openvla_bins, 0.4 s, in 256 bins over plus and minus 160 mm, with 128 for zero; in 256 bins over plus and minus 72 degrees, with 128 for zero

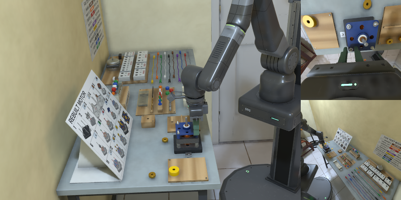R 174 114 1301, 9 87 48, 3 -48 88, 21. Base. Camera 826, -9 -88 -47

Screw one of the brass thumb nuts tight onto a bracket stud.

127 120 123 128 128 128 40 128 128 128
